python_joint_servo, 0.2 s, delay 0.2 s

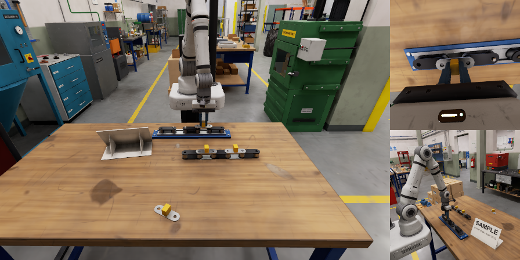R joints -13 24 139 0 17 13, 393 75 70, 0 0 -100, -2 -100 0, 17. Torso joints 597. Base. Camera 1267 33 551, -86 0 -51, 0 100 -1
arm.servo_j([-0.220, 0.421, 2.426, 0.006, 0.298, 0.231])
arm.gripper.move(0.017)
torso.move(0.597)
base.move(0.000, 0.000, 0.000)

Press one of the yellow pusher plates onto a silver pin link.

arm.servo_j([-0.219, 0.477, 2.420, 0.008, 0.250, 0.228])
arm.gripper.move(0.000)
